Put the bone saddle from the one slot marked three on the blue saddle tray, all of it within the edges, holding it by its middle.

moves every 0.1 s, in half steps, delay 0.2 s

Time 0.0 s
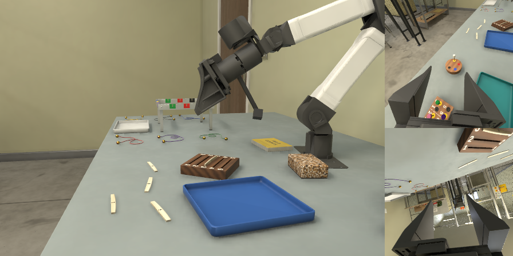C511 R497527443415552495502494400075 L503528275440548563579527555075

hold
R503508489505486494500
R511534447520442477500
R532560390536376460500
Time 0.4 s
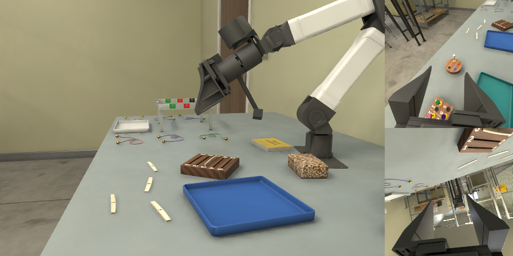C511 R497528442416553493505494400075 L503528275440548563579527555075

R551562349534330461500
R554540359516340476500
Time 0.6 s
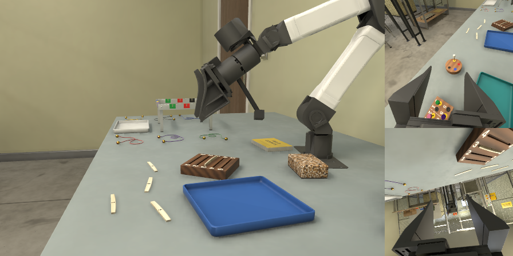C511 R500534433429566473538503407075 L503528275440548563579527555075

R539516407501396489500
R518502457497454497500
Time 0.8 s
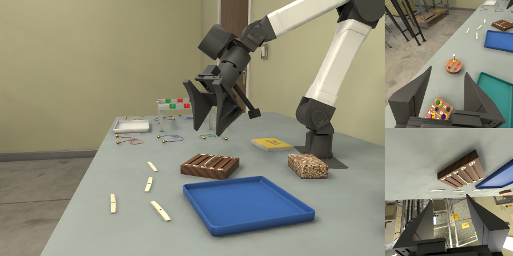C511 R504538422453574452574503433075 L503528275440548563579527555075

hold
hold
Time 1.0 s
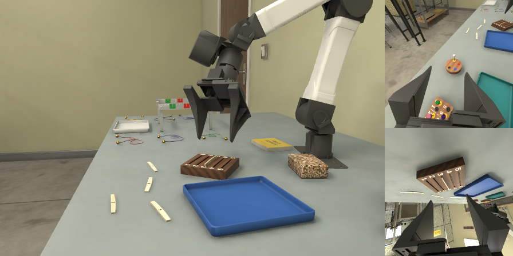C511 R507539415470574440590501456075 L503528275440548563579527555075

hold
R496516493501498498460
R493534490501498498460
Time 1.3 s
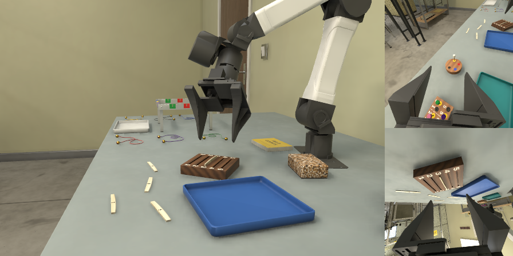C511 R508539414472574440591501458075 L503528275440548563579527555075

R488544487502498499460
R492548488502498499477
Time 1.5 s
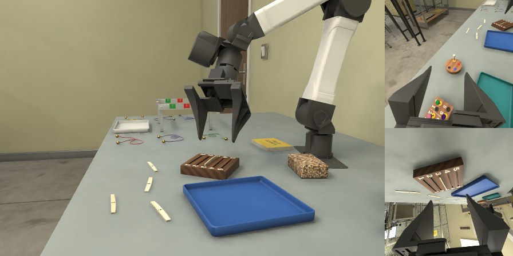C511 R508540414472575440591500458069 L503528275440548563579527555075

R495546491504498499500
R499540496504496499500
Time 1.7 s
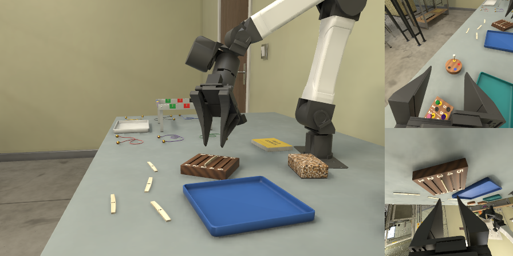C511 R506543413472575439591501459029 L503528275440548563579527555075

R500530500502496499500
R501522502
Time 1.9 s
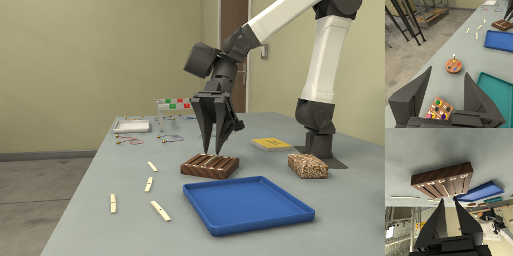C511 R505547412472575440592502460024 L503528275440548563579527555075

R502516499
R504512499
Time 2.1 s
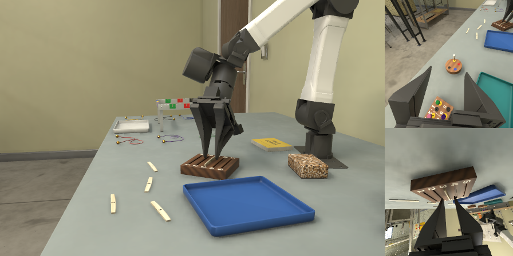C511 R505549412473575440592502461024 L503528275440548563579527555075

hold
hold
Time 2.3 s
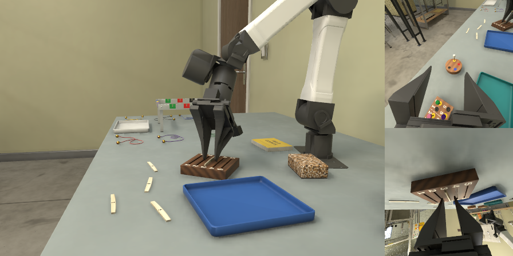C511 R504550412473575440592503461024 L503528275440548563579527555075

R506512500501498498476
hold
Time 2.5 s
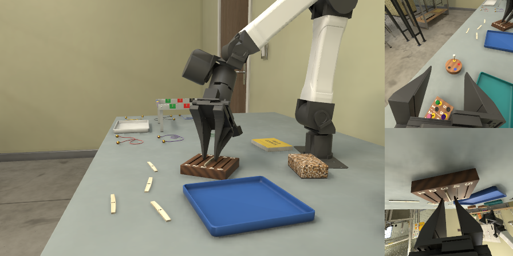C511 R504550412472575440592503461024 L503528275440548563579527555075

hold
R507512502501500498500
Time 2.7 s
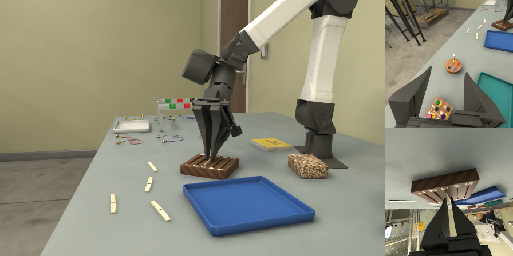C511 R504550412472575440592503462003 L503528275440548563579527555075

R502502501502500499500
R498484501501500502500
R496468501
R496454499501500504500
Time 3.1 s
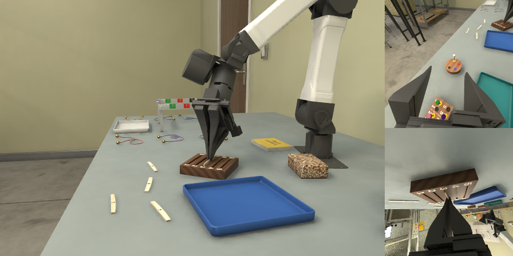C511 R504550412472575440592503461002 L503528275440548563579527555075

R493450498
R493454498
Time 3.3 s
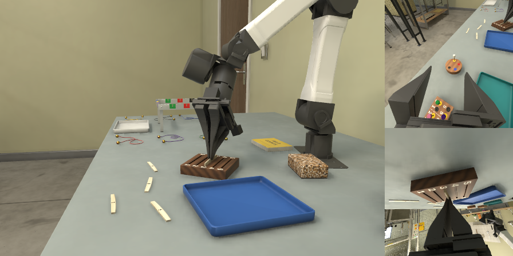C511 R504549412473575440592502461002 L503528275440548563579527555075

R495466497
hold
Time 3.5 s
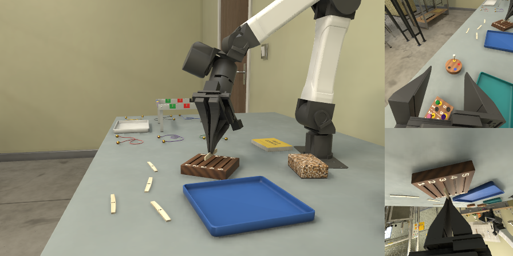C511 R504545412472575440592503461002 L503528275440548563579527555075

hold
hold
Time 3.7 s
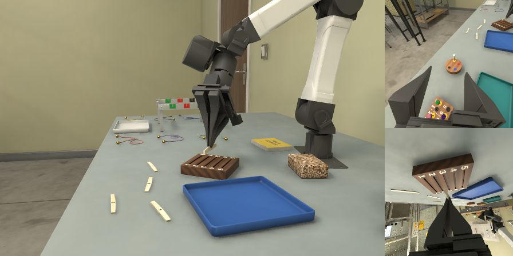C511 R504542412472575440592504462002 L503528275440548563579527555075

R504488478501506502500
R512486455500510500500
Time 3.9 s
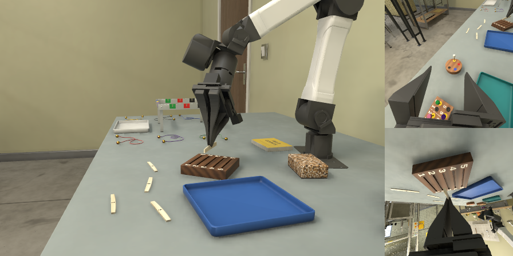C511 R504542411472575440592503462002 L503528275440548563579527555075

R516484426499514502500
R521490410500516500500
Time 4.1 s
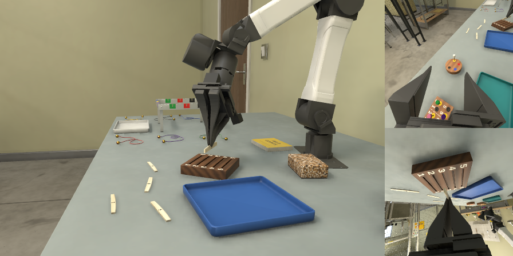C511 R504541410472575440592503461002 L503528275440548563579527555075

R522494398500518500500
R522498391499520498500
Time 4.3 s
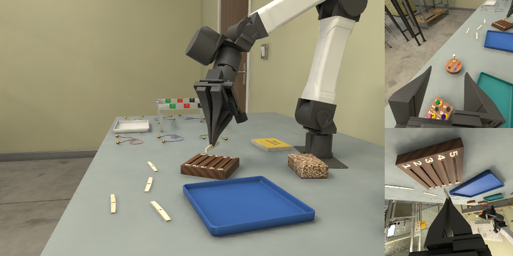C511 R505539404469574441590504457002 L503528275440548563579527555075

R521508389499520498500
R523518389499518498500
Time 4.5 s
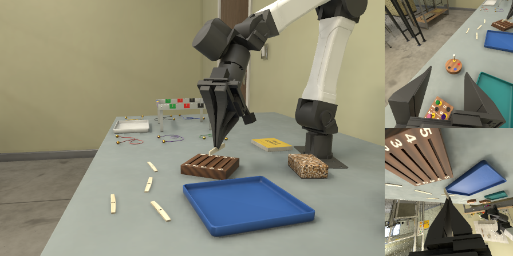C511 R507538394466574442588504453002 L503528275440548563579527555075

R519522396498516501500
R515524412499516502500
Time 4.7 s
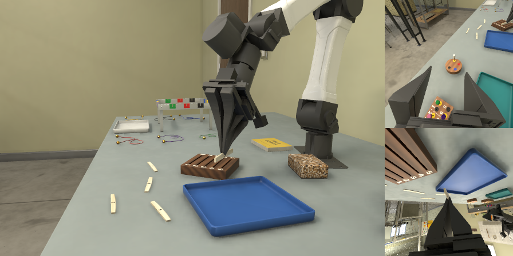C511 R510539384463575445585503447002 L503528275440548563579527555075

R513530440499514502500
R511532467500512500500
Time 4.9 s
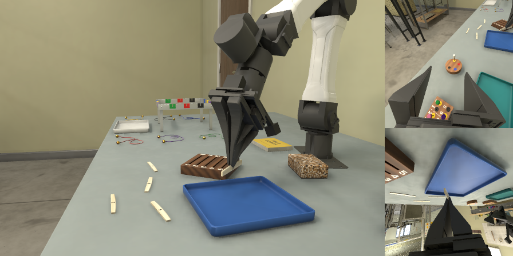C511 R513543373460575448581502442002 L503528275440548563579527555075

R506524486
hold
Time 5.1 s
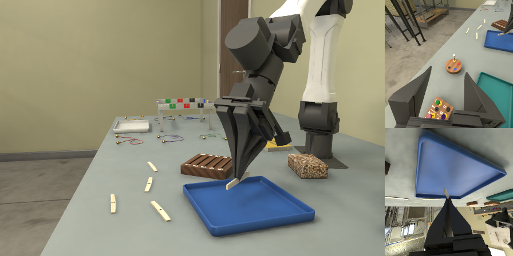C511 R514545369458575449579503439002 L503528275440548563579527555075

hold
hold
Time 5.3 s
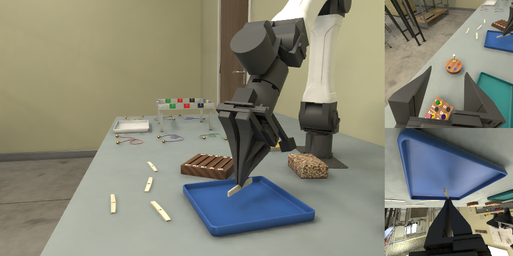C511 R514546367457574449578502437002 L503528275440548563579527555075

R504526505501502498500
R504540505501502496500
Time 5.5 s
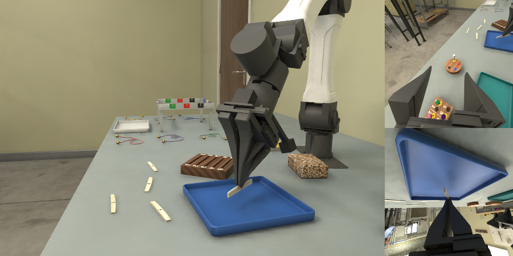C511 R514546367456574449578502437002 L503528275440548563579527555075

R504542505
R501532502499502496500
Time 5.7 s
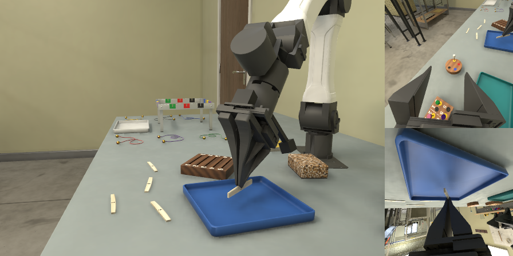C511 R514547367456574449578502437002 L503528275440548563579527555075

R500522500497502497500
R501518502497502497518
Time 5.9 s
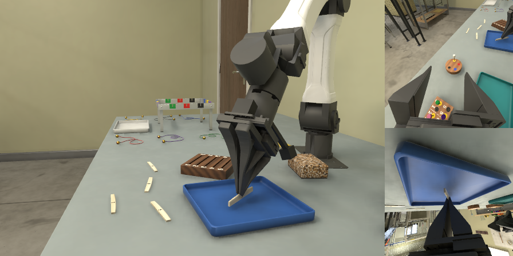C511 R514551367457575450577502437002 L503528275440548563579527555075

R504518505
hold
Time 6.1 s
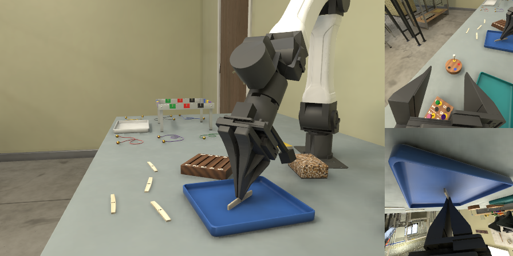C511 R514551367457574449577501437002 L503528275440548563579527555075

hold
hold
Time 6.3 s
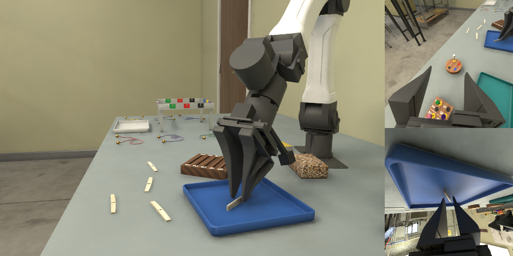C511 R514552367457574448577501436020 L503528275440548563579527555075

hold
R502482499498500499511
R501452496496500501518
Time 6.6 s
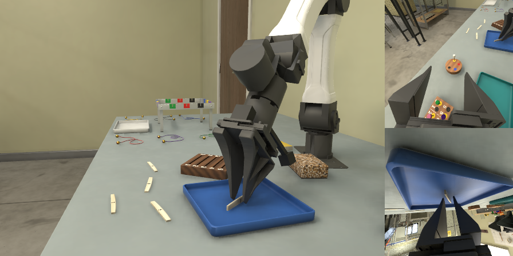C511 R514552367457574448577501436020 L503528275440548563579527555075

R507422502
R511398507495500504506
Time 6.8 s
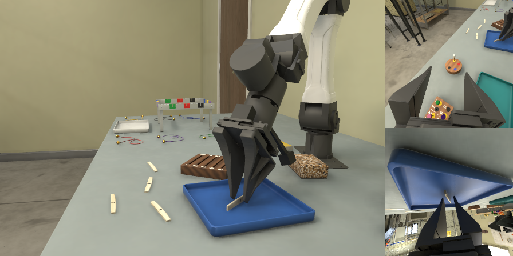C511 R514551367457574448577501437033 L503528275440548563579527555075

R522390518
R533396528
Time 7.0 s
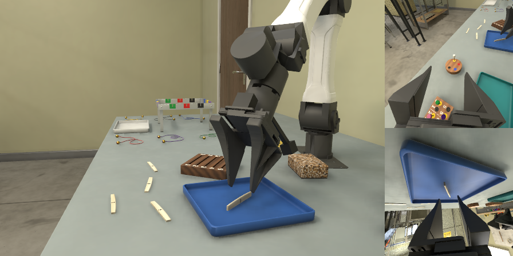C511 R515545368457575449577501437044 L503528275440548563579527555075

R537420533
R530442531
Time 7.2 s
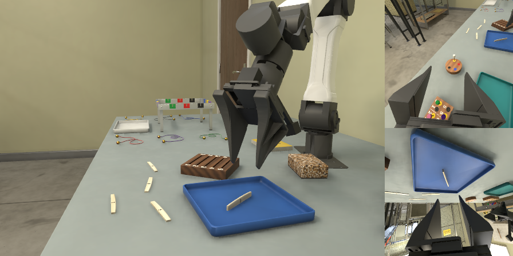C511 R517536370457573448578501437044 L503528275440548563579527555075

R516464520
R506478507499502502500
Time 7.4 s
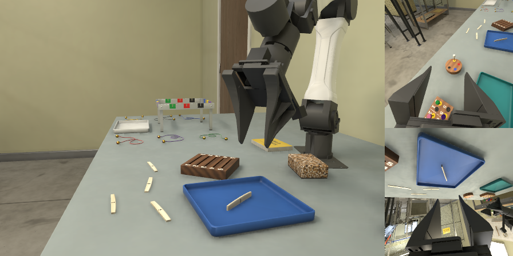C511 R521529373457573447578501437044 L503528275440548563579527555075

hold
hold
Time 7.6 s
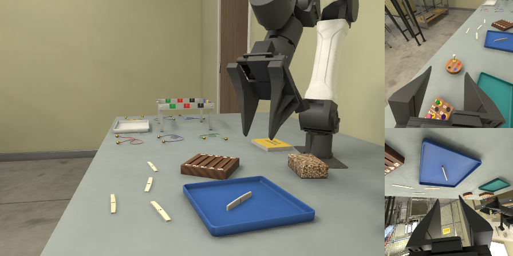C511 R522527375457574447578501437044 L503528275440548563579527555075

hold
hold
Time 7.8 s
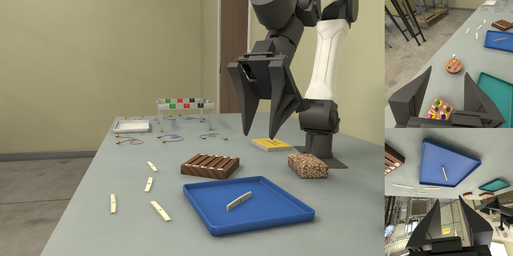C511 R522527375457573448578501437044 L503528275440548563579527555075

hold
hold
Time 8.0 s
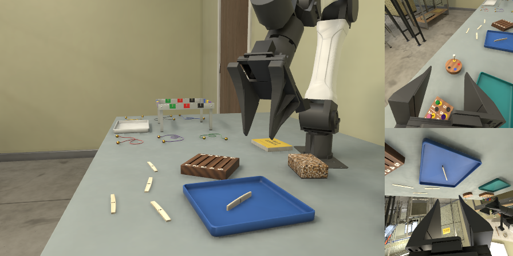C511 R522527375457573448578501437044 L503528275440548563579527555075

hold
hold
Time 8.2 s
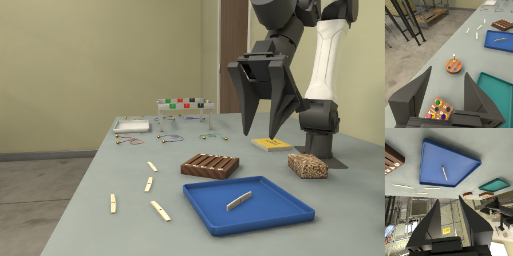C511 R522527375457573448578501437044 L503528275440548563579527555075

hold
hold
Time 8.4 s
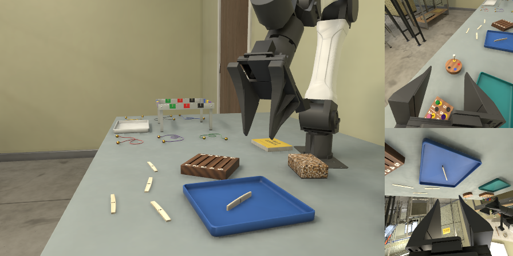C511 R522527375457573448578501437044 L503528275440548563579527555075

done
